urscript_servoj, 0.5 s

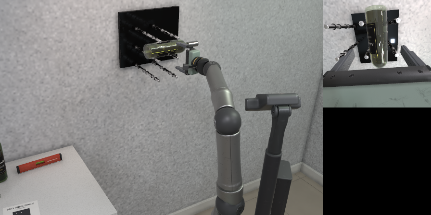R joints 131 -9 54 92 93 36 5, 339 -486 580, 76 -65 0, 0 1 100, 110. Torso joints 502. Base. Camera 111 1227 1179, 16 -88 -45, -98 -19 2
servoj([2.2875, -0.1543, 0.9384, 1.6032, 1.6191, 0.6359, 0.0884])
rq_move(0)
set_torso([0.502])
set_base([0.000, 0.000, 0.0000])

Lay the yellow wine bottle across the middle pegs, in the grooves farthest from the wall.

servoj([2.2846, -0.1669, 0.9195, 1.6084, 1.6215, 0.6534, 0.0961])
